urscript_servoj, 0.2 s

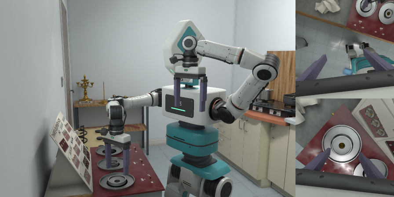R joints 88 9 -83 72 -95 96 50, 516 -13 125, 1 0 -100, 21 -98 0, 98. L joints 159 44 -110 108 -36 105 -118, 286 201 415, 0 1 -100, 0 -100 -1, 128. Torso joints 390. Base. Camera 1086 923 638, -61 -77 -18, -78 62 -1
servoj([1.5315, 0.1539, -1.4438, 1.2511, -1.6510, 1.6708, 0.8774]) # right
rq_move(59) # right
servoj([2.7748, 0.7758, -1.9278, 1.8843, -0.6298, 1.8360, -2.0617]) # left
rq_move(0) # left
set_torso([0.390])
set_base([0.000, 0.000, 0.0000])

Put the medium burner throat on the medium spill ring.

servoj([1.5250, 0.3176, -1.4280, 1.4776, -1.6256, 1.6971, 0.9414]) # right
rq_move(79) # right
set_base([0.000, 0.000, 0.0001])
